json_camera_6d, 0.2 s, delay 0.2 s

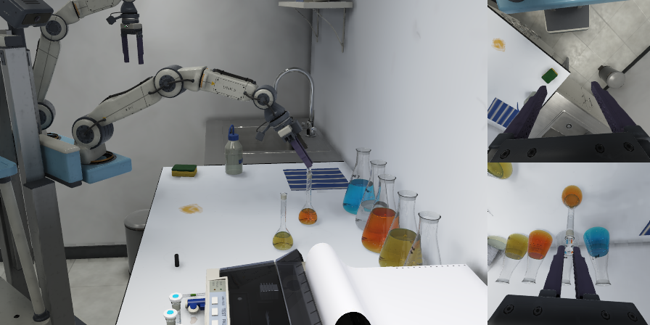R 200 0 1494, 56 81 16, 19 -32 93, 14. L -425 -395 1861, 1 95 32, -75 -21 63, 80. Camera 684, -1 -95 -32
{"right": {"position": [0.200, 0.000, 1.494], "rotation": [-0.807, 0.491, 0.329, 0.187, -0.316, 0.930], "gripper": 0.014}, "left": {"position": [-0.425, -0.395, 1.861], "rotation": [-0.663, 0.246, -0.707, -0.749, -0.205, 0.630], "gripper": 0.080}}

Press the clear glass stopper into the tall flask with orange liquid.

{"right": {"position": [0.201, 0.006, 1.496], "rotation": [-0.806, 0.492, 0.329, 0.187, -0.316, 0.930], "gripper": 0.000}, "left": {"position": [-0.425, -0.395, 1.861], "rotation": [-0.663, 0.246, -0.707, -0.749, -0.205, 0.630], "gripper": 0.080}}
